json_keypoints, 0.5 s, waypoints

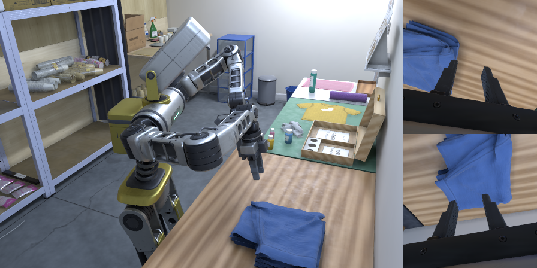R 421 -125 279, 22 -9 -97, 24 97 -4, 40. L 352 87 239, 16 -15 -98, 23 97 -11, 40. Base. Camera 445 -1101 893, -19 88 -44, 98 20 -3
{"right": {"points": [393.8, -114.2, 395.5, 413.6, -154.6, 280.3, 427.9, -96.2, 277.9]}, "left": {"points": [332.5, 105.0, 355.6, 358.7, 116.4, 235.3, 344.8, 58.2, 241.8]}, "base": [0.0, 0.0, 0.000]}

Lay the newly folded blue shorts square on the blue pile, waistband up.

{"right": {"points": [350.3, -129.3, 419.1, 360.1, -162.5, 300.3, 374.5, -104.1, 300.4]}, "left": {"points": [333.9, 102.7, 381.6, 358.4, 128.1, 263.0, 344.0, 69.5, 262.9]}}
